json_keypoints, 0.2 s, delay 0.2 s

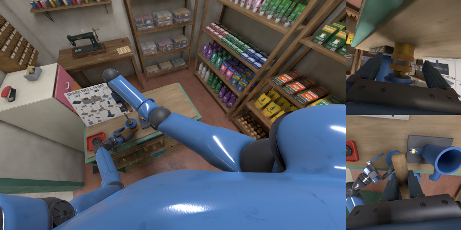R 598 158 310, 0 0 -100, 41 -91 0, 25. L 535 236 66, 61 -62 -50, 71 70 0, 94. Base. Camera 98 -16 901, 51 -13 -85, -24 -97 0
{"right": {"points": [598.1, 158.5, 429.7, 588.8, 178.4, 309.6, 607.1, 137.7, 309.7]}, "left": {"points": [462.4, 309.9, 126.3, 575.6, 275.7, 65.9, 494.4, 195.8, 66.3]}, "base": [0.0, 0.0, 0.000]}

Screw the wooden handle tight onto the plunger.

{"right": {"points": [576.5, 194.7, 424.7, 571.7, 203.7, 304.7, 581.5, 186.0, 304.7]}, "left": {"points": [462.1, 310.1, 126.6, 575.3, 275.9, 66.2, 494.1, 196.0, 66.6]}, "base": [0.1, 0.2, 0.000]}
